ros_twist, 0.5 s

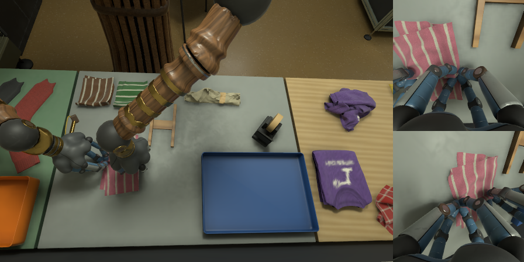R 705 -29 25, 1 40 -92, 71 65 28, 0, tips 0 -6 181, 13 0 180, 0 13 180, -13 2 180. L 706 100 21, -1 1 -100, -70 71 1, 12, tips 0 13 179, 19 0 180, 0 -19 180, -10 0 180. Base. Camera 890 266 800, -37 7 -93, 1 100 7

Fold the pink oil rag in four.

right_twist: {linear: {x: 0.000, y: 0.000, z: 0.000}, angular: {x: 0.00, y: 0.00, z: 0.00}}
right_gripper: {position: 0.000}
right_thumb: {thumb_x: 0.000, thumb_y: 0.000, thumb_z: 0.000}
right_index: {index_x: 0.000, index_y: 0.000, index_z: 0.000}
right_middle: {middle_x: 0.000, middle_y: 0.000, middle_z: 0.000}
right_ring: {ring_x: 0.000, ring_y: 0.000, ring_z: 0.000}
left_twist: {linear: {x: 0.000, y: 0.000, z: 0.000}, angular: {x: 0.00, y: 0.00, z: 0.00}}
left_gripper: {position: 0.000}
left_thumb: {thumb_x: 0.000, thumb_y: -0.016, thumb_z: 0.003}
left_index: {index_x: -0.007, index_y: 0.000, index_z: -0.002}
left_middle: {middle_x: 0.000, middle_y: 0.007, middle_z: -0.003}
left_ring: {ring_x: 0.012, ring_y: 0.000, ring_z: 0.000}
cmd_vel: {linear: {x: 0.000, y: 0.000}, angular: {z: 0.000}}
